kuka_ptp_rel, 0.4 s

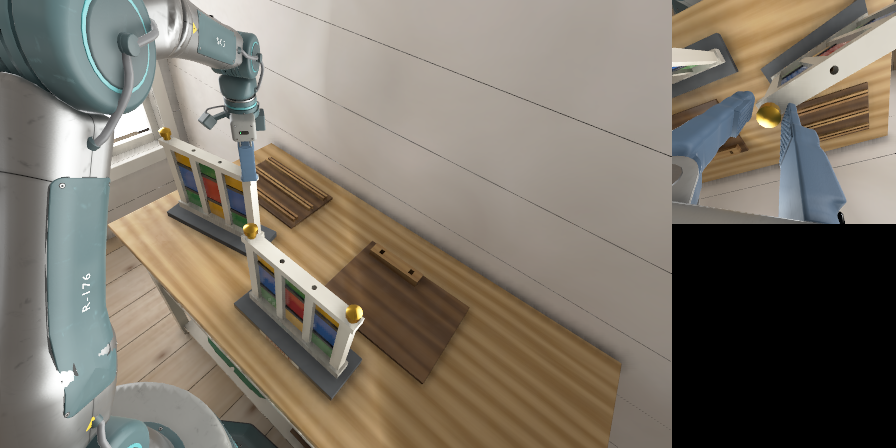R joints -27 31 86 0 63 69, 562 274 1015, 1 0 -100, 67 74 0, 38. Torso joints 144. Base. Camera 141 -202 1500, 60 32 -73, 56 -82 11

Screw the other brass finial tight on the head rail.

PTP_REL {A1 -0.88, A2 -1.62, A3 2.76, A4 0.11, A5 -1.22, A6 -49.78}
